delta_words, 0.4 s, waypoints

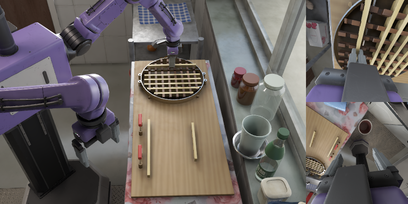R -147 683 476, 0 100 0, -69 0 -73, 94. L 86 1014 1225, 1 100 0, 2 0 -100, 9. Base. Camera 1074, -1 73 69, 100 1 0

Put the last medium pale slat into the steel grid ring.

R right 0 tipaway 0 L down 5 close 9 B500500500
